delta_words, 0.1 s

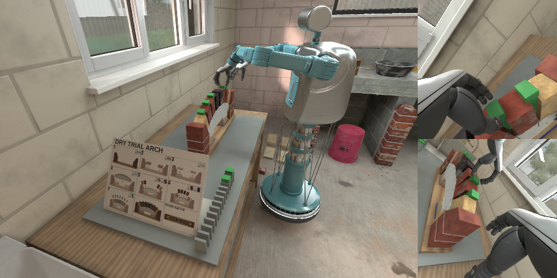R 211 415 1633, -23 97 -3, -83 -21 -51, 88, tips 15 -5 125, 21 99 126, 4 98 125. L 83 389 1396, -4 99 -13, 94 0 -34, 39, tips 15 -20 124, 21 -73 125, 4 -74 125. Base. Camera 709, -1 50 86, 100 2 0

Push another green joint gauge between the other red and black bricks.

R right 0 close 1t500500500i500500500m500500500 L right 7 up 29 near 8 open 11t500506500i500494500m500495500 B500500500
